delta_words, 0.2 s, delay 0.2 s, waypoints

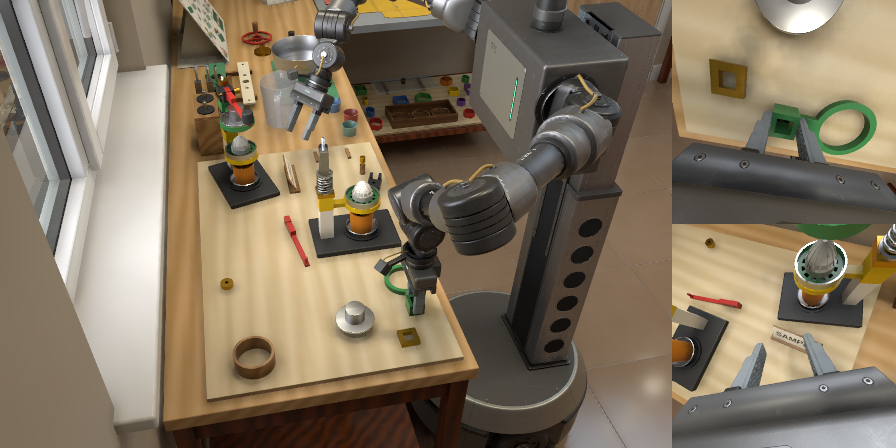R -116 880 1468, -41 82 -40, -70 0 71, 53. L 155 1008 964, 0 100 0, -18 0 98, 33. Base. Camera 1046, -1 63 77, 100 2 0

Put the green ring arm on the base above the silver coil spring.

R right 0 L left 14 up 48 away 18 cw 6 close 10 B500500499
